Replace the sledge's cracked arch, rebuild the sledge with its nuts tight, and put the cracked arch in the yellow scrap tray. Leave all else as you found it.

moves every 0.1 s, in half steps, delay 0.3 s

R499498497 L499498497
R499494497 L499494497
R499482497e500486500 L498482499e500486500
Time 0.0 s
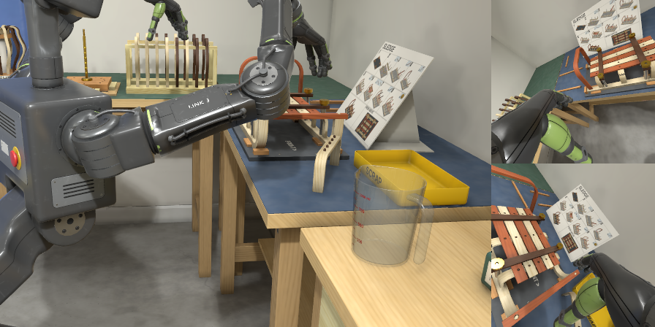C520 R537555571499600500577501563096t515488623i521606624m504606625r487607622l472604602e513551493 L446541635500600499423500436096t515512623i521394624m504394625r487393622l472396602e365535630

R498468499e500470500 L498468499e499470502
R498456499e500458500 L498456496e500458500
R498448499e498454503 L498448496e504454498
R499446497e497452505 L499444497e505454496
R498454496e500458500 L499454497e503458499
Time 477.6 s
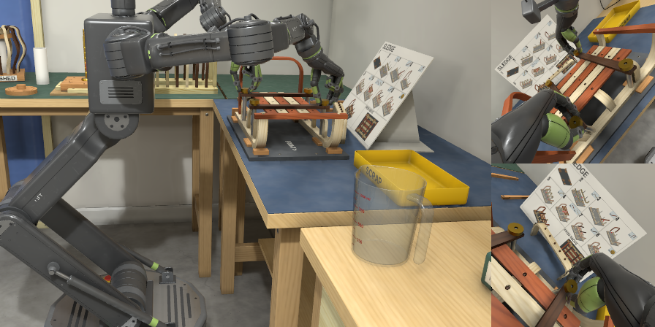C520 R560579608500600501593500537019t511530624i524563625m506564626r490543556l478542551e505532528 L504577641500600499401500512018t520469624i524436625m505437625r490457556l478458551e464506716

R497480501t503487500i500514500m500513500r500500502l501499503 L497476501t497513500i500487500m501487500r500501502l500502504
R499464502500502500500t503489500i500511500m500510499r500499506 L498452503t496512500i500491500m501490500r500502506l500501503e476476503
R503458509500506500500t503493500i500506500m500506499l501498505 L503430514500496500500t496507500m501494500r500501504l501502506
R511462522499510497500t502499500l500500503 L507416529500492500500l501501504
R522484542499518497500i500499500r500500502l500500503 L510412548500488500500r500500502l500500503
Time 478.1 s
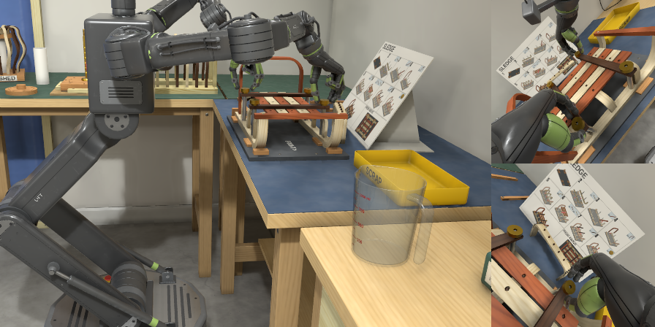C520 R560575608499600500593501536043t513518624i524576625m507576626r490541559l478541554e505530529 L504572641500600500401500512041t518481624i524424625m505425625r490458559l478460554e461503717

R530504555499526497500r500500502 L515414566500484500500l500500502
R534522560499528497500m500499500r500500502e518498583 L515430581500482500500t499500500r500500502
R534528560501528496500r500500502l501500501 L514446590502480501500r500500502e449512535
R532530559501528496500 L511460597502478501500r500500502l501500501e451518536
R530530555501526496500l500499501 L509470601501478498500r500500502e452526538
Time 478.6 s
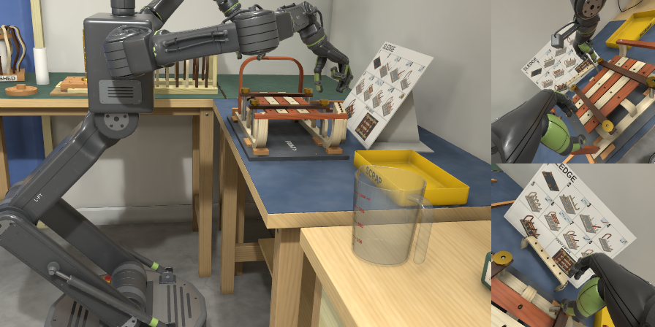C520 R567573620501600500598499519045t514517624i524576625m507577625r490541564l478540558e509527544 L508551656500600499400500500044t516483624i524424625m506424625r490459563l478461558e448502725

R529530549501524496500l500499501 L507480599501480498500e459532535
R525526541501522496500 L506482594502480501500r500501501e466530528
R519518532499516497500 L505488574502484501500r500501501e475522519
R514514522501512498500 L502492550503488499500
R506506509501506498500 L501492523501494498500
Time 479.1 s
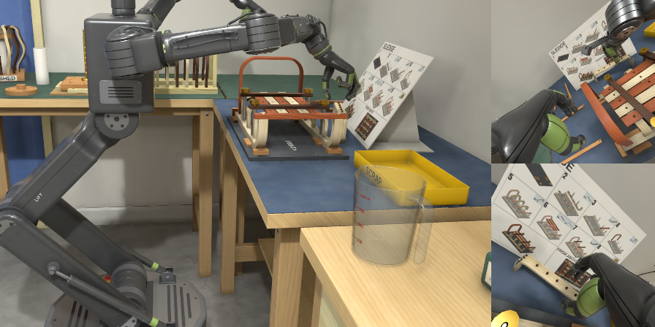C520 R575581633503600500600497497044t514517624i524576625m507576625r490541566l478539560e511531563 L510544681500600499402500482044t515483624i524424625m506424625r490459565l479461559e437507733

hold
hold
L498498496
hold
hold
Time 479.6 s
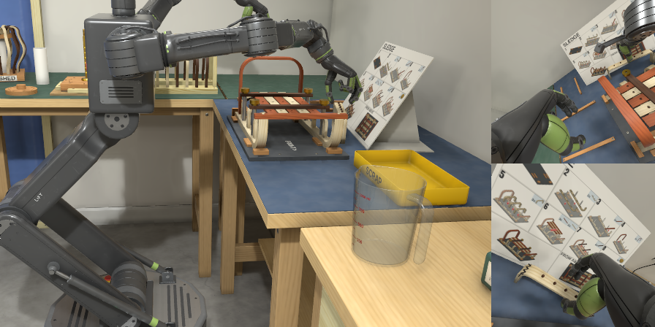C520 R578584638504600500599496489044t514517624i524576625m507576625r490541566l478539560e510534574 L511542690500600499403500475044t515483624i524424625m506424625r490460566l479461559e433511736

L498498496
R499496494 L499496494
L499496494
hold
hold
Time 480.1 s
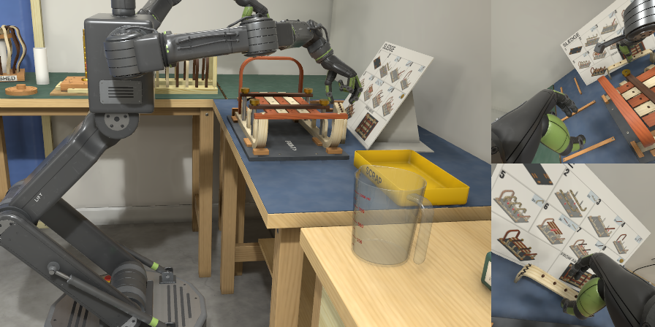C520 R578584638504600499599496490044t514517624i524576625m507576625r490541566l478539560e510533573 L511542690500600500403500475044t515483624i524424625m506424625r490460566l479461559e433511736

hold
R496512499501498498500
R494528498501496498500
R495532497
R498528496
R497516498
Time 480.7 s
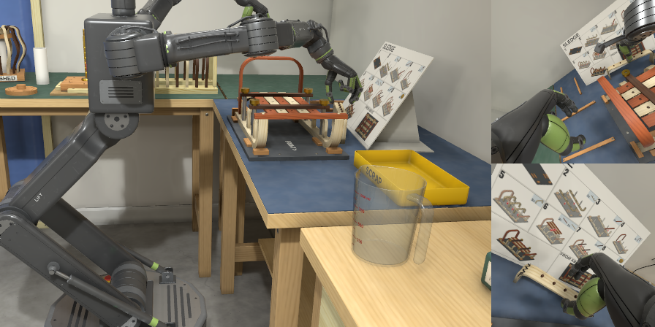C520 R577586638505600500599495491044t514517624i524576625m507576625r490541566l478539560e511535572 L511542690500600500403500475044t515483624i524424625m506424625r490460566l479461559e433511736

hold
hold
R499496497
Rt501506500i500494500m500495500
Rt501512500i500488500m500489500
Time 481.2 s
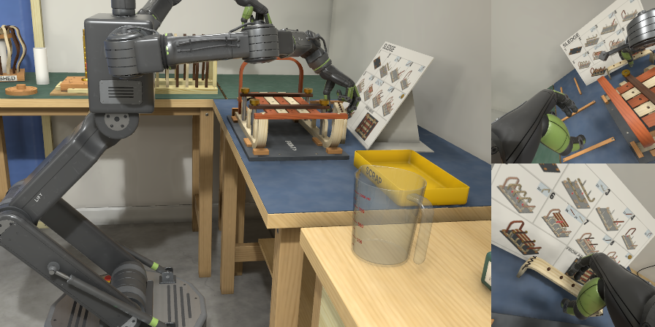C520 R577591638505600500600495491044t514517624i524576625m507576625r490541566l478539560e511537572 L511542690500600500403500475044t515483624i524424625m506424625r490460566l479461559e433511736

Rt500511500i500488500m500489500
Rt500510500i500488500m500488500
Rt500509500i500494500m500495500
Rt500501499i499498499m500500499
Rt501509497i499496498m499498498r500500499l500500498
Rt501515495i498493497m499494497r500500497l501500497
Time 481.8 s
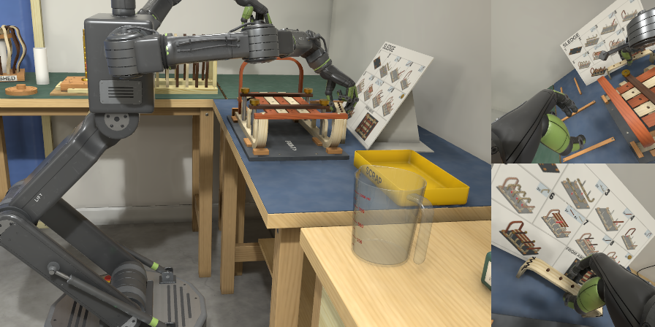C520 R577591638505600500599495491021t515527625i525563626m507563626r490541566l478539560e511537572 L511542690500600500403500475044t515483624i524424625m506424625r490460566l479461559e433511736

Rt502517495i498492497m499493497
Ri498490497m500492497r500500497l501501497
Rr500500497
Rl501501498
R499494497r500500497l500500498
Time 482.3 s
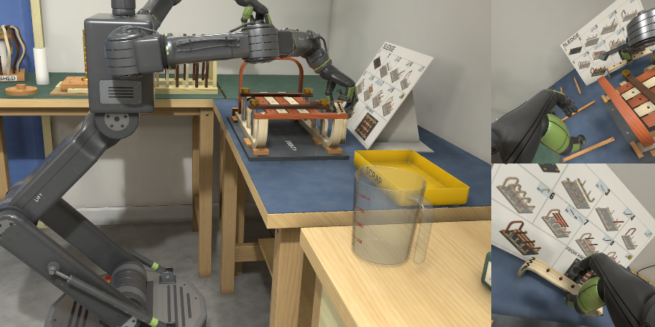C520 R577591638505600500600495491019t515529624i523563625m506563625r490540563l479539557e511537572 L512542690500600500403500475044t515483624i524424625m506424625r490460566l479461559e433511736

R499480497
R497464498t501517495r500501497l500500498
R497454498
R497452498
R498468499r499501498l500501499
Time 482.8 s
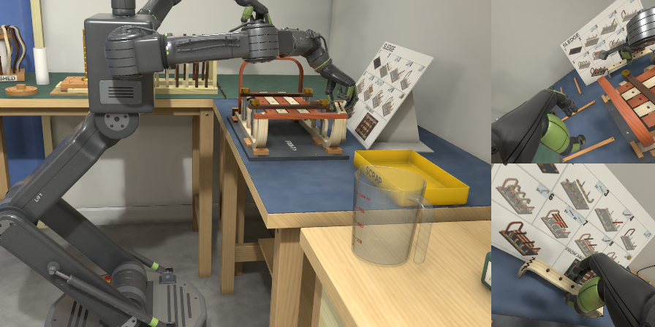C520 R577588638505600500600495491019t515529624i523563625m507563624r490540559l479540553e511536572 L512542690500600500403500475044t515483624i524424625m506424625r490460566l479461559e433511736

hold
R499498497
hold
hold
hold
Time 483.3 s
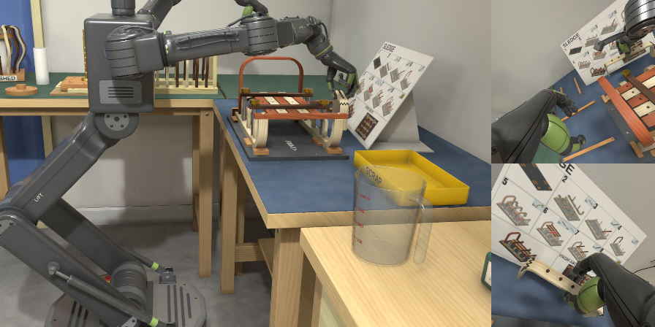C520 R577581638505600500600495491019t514529624i523562625m507563625r490542556l478541552e510533572 L511542690500600500403500475044t515483624i524424625m506424625r490460566l479461559e433511736

R498496496
hold
hold
R498498496
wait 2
R500468490e497480498
R501442477500498500500
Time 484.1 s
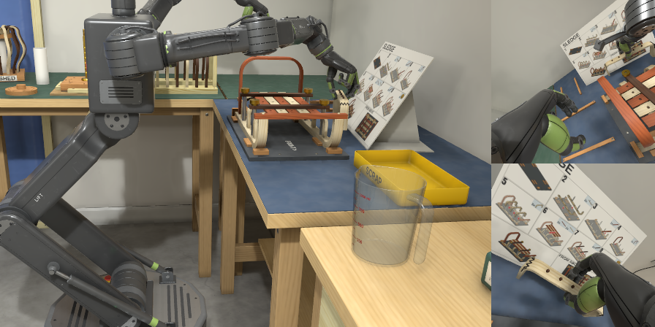C520 R577581637505600500599495491019t514529624i523562625m507563625r490542556l478541551e510533572 L512542690500600500403500475044t515483624i524424625m506424625r490460566l479461559e433511736

R509440441500496500500
R515458404502494501500
R521474381501492503500e498490397
R522484377501490503500e495494402
R521490381501492503500e488502407
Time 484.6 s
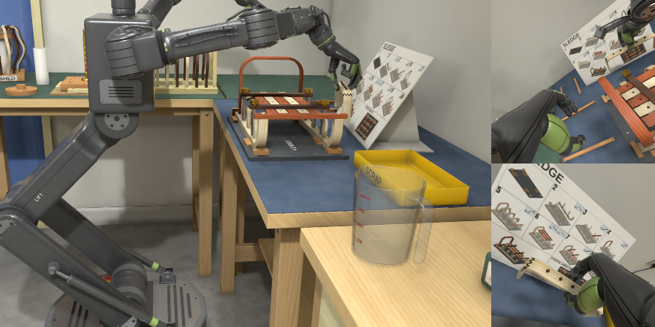C520 R579571629505600500600495493019t514529624i523562625m507563625r490542556l478541551e510527561 L511542690500600499403500475044t515483624i524424625m506424625r490460566l479461559e433511736

R521494381502492501500
R520496383502492501500
R521496378501492503500
R522494379499492502500e476510435
R521496381499492502500e476510443
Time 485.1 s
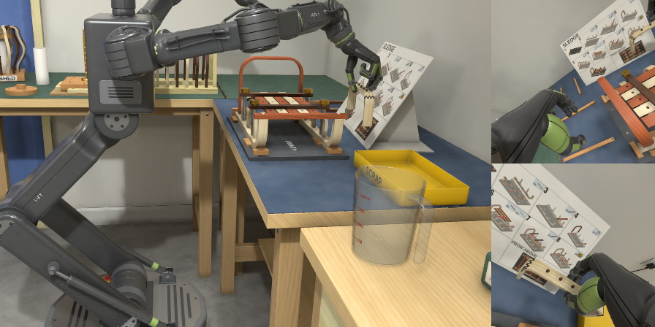C520 R585568596503600501600497501019t514529624i523562625m507563625r490542556l478541551e507528535 L511542690500600500403500475044t515483624i524424625m506424625r490460566l479461559e433511736

R522496379502492501500e479514449
R522498379502492501500e481514458
R520500383499492502500e484512470
R520504383499492502500e490514479
R519520394500492500500e491516484
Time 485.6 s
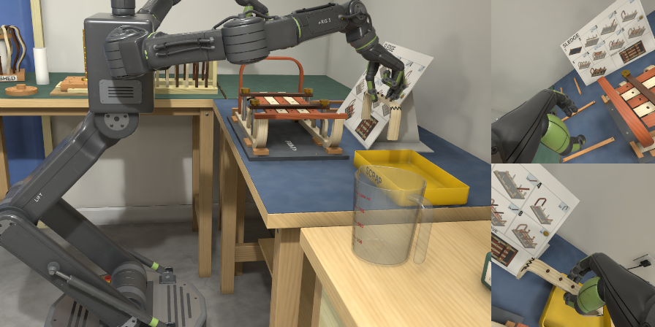C520 R592568563501600502600499509019t514529624i523562625m507563625r490542556l478541551e501532519 L512542690500600500403500475044t515483624i524424625m506424625r490460566l479461559e433511736

R516536409500494500500e498522492
R508548442
R503554475498498499500
R499558494
R497556501500500500500
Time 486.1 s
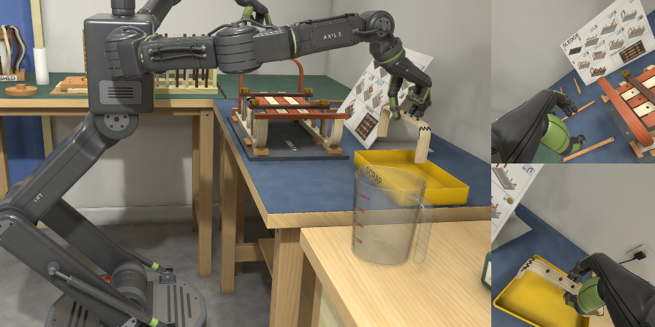C520 R596572537500600502599500515019t514529624i523562625m507563625r490542556l478541551e499536516 L511542690500600500403500475044t515483624i524424625m506424625r490460566l479461559e433511736

R496546502
R497532501
R497516501
hold
Rt503517495i500492498m499493498r500501500l500501499
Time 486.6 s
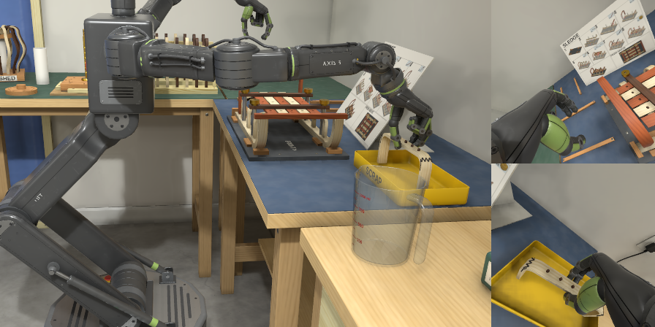C520 R597589534500600502599500516019t514529624i523562625m507563625r490542556l478541551e498544514 L512542690500600500403500475044t515483624i524424625m506424625r490460566l479461559e433511736

hold
Rt502513496i499494498m500495498
R499500502500498500500t500504499i499498499m500498499l500499501
Rt500499500i499501500m500501500r500499500
Rt500497500i500503500m500503500
R497494501t500496500i500505500m500505500
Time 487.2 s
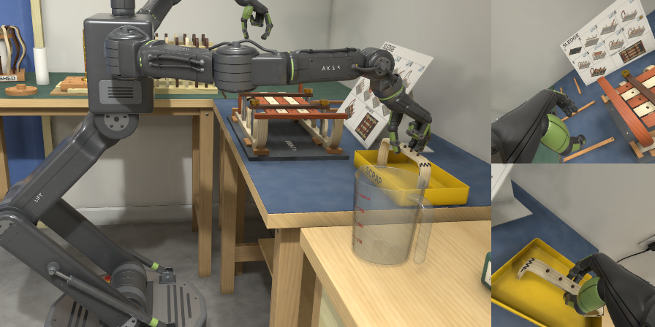C520 R597590534500600502599500516019t515528624i524563625m506563625r490543556l478542551e499544514 L512542690500600500403500475044t515483624i524424625m506424625r490460566l479461559e433511736

R497472501t500485500i500516500m500515500r500498503l501500502
R493448503t500488500i500514500r500499506l501499506
R475428512500498500500t500493500l501499505e486466485
R453420523500496500500i500502500r500500503e473460469
R431424533500492500500t501500500r500500502l500500502
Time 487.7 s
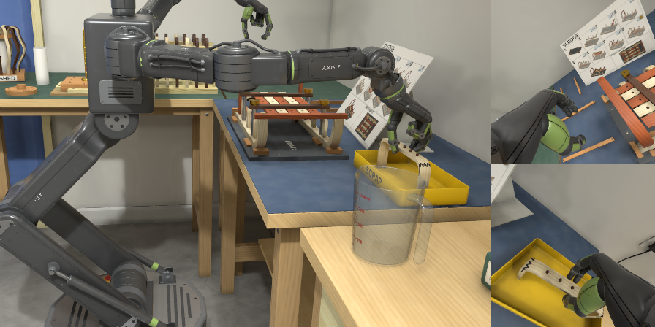C520 R597587534500600502599500517042t514518624i524575626m506574625r490540558l478541553e498542513 L512542690500600500403500475044t515483624i524424625m506424625r490460566l479461559e433511736

R417432540499490502500r500500502
R409440544499488502500r500500502l500500502
R407444548499488502500r500500502
R405446546499488502500r500500502
R404446548502488501500l501499501
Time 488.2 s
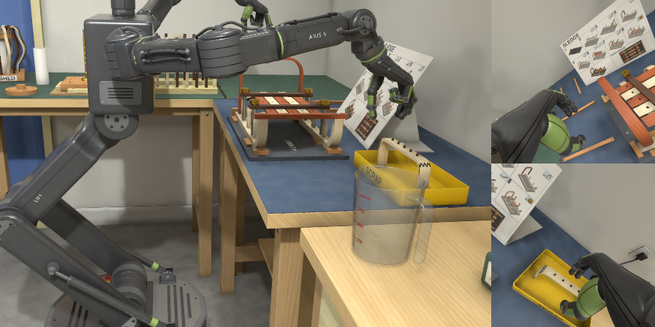C520 R581567542500600501597500523050t515514624i524579626m506580625r490540564l478540558e488534503 L511542690500600500403500475044t515483624i524424625m506424625r490460566l479461559e433511736

R404446548502488501500
R405446546499488502500e479478488
R408448546499488502500
R415452543501488503500
R429460536501490503500
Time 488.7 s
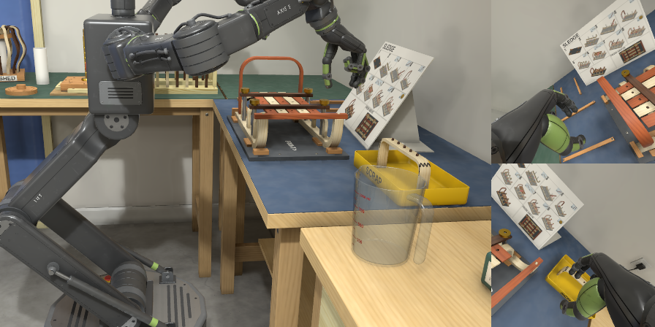C520 R556553555500600501594500533050t515514624i524579626m506580625r490540566l479539560e480531496 L511542690500600500403500475044t515483624i524424625m506424625r490460566l479461559e434511736

R450470527499494502500
R473484515500496500500
hold
hold
hold
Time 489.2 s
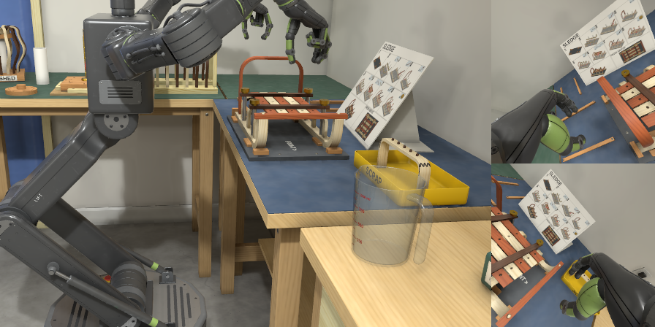C520 R537543564500600499591501541050t515514624i524579626m506580625r490540566l479539560e478527495 L511542690500600500403500475044t515483624i524424625m506424625r490460566l479461559e434511736

hold
hold
R498498503
hold
hold
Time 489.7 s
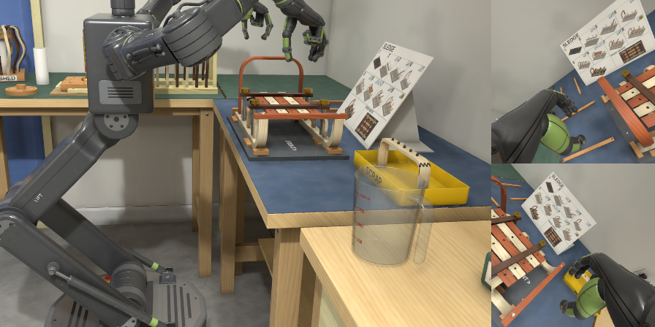C520 R537543564500600500591500541050t515514624i524579626m506580625r490540566l479539560e478527495 L512542690500600500403500475044t515483624i524424625m506424625r490460566l479461559e434511736

hold
hold
hold
hold
hold
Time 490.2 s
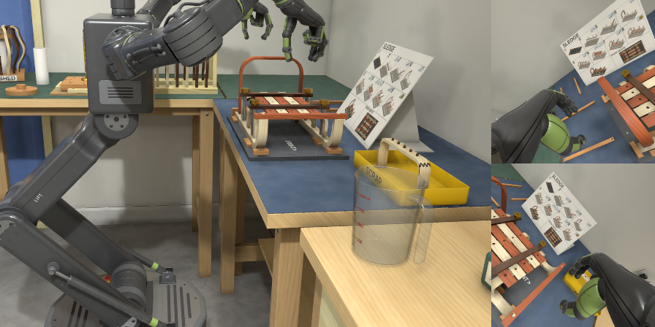C520 R537543564500600500591500541050t515514624i524579626m506580625r490540566l479539560e478527496 L512542690500600500403500475044t515483624i524424625m506424625r490460566l479461559e434511736

hold
hold
hold
hold
hold
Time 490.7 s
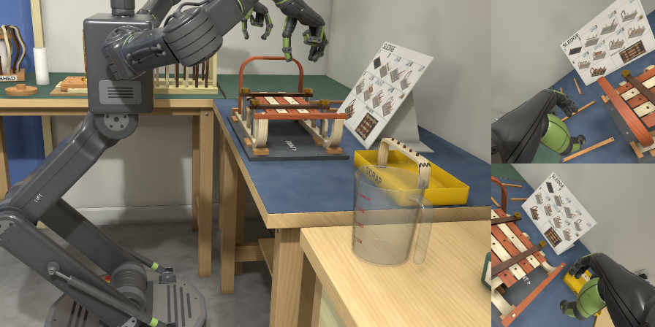C520 R537543564500600500591500541050t515514624i524579626m506580625r490540566l479539560e478527496 L512542690500600500403500475044t515483624i524424625m506424625r490460566l479461559e434511736

done
